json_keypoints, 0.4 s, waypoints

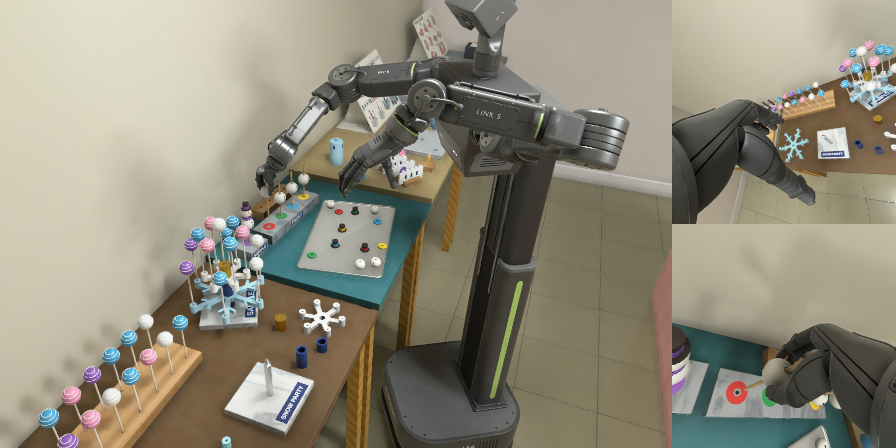R 613 -282 161, 0 0 -100, 47 -88 0, 31, tips 12 18 104, 20 62 105, 5 62 105, -8 36 47, -19 35 43. L 428 376 532, 0 0 -100, -100 0 0, 81, tips 13 10 103, 18 -89 104, 3 -90 105, -11 -90 102, -24 -88 86. Base. Camera 638 1276 1058, -13 -82 -56, -99 16 0
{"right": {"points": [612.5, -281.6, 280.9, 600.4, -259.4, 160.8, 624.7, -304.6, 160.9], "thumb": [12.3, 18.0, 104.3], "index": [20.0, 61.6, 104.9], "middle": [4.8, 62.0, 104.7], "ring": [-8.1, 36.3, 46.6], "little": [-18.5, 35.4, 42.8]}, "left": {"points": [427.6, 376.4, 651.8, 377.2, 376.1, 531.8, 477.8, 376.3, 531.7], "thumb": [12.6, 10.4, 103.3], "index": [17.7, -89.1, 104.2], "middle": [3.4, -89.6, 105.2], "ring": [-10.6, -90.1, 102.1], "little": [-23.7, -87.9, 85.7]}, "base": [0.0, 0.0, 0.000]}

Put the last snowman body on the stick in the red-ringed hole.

{"right": {"points": [614.6, -277.9, 258.8, 605.9, -261.9, 138.8, 623.5, -294.7, 138.9], "thumb": [14.2, 36.0, 99.1], "index": [19.6, 53.5, 103.0], "middle": [4.5, 52.2, 102.2], "ring": [-8.2, 36.4, 46.4], "little": [-18.0, 34.6, 42.7]}, "left": {"points": [427.4, 376.7, 651.6, 377.2, 376.6, 531.5, 477.8, 376.7, 531.6]}, "base": [0.0, 0.3, 0.000]}
